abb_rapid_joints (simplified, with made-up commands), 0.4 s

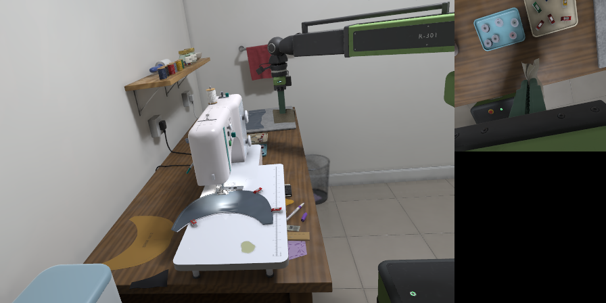R joints 37 179 0 -90 -35, 607 -422 897, 0 0 -100, -3 -100 0, 3. Torso joints 653. Camera 602 919 1253, 18 -92 -35, -98 -14 -15
MoveAbsJ [37.1,179.2,0.0,-90.0,-35.2], v10, fine, tool0;
g_MoveTo 2.8;
Set_torso [653.4];

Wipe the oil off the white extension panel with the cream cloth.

MoveAbsJ [29.6,121.1,0.0,-90.0,-27.6], v600, fine, tool0;
g_MoveTo 5.5;
Set_torso [654.3];
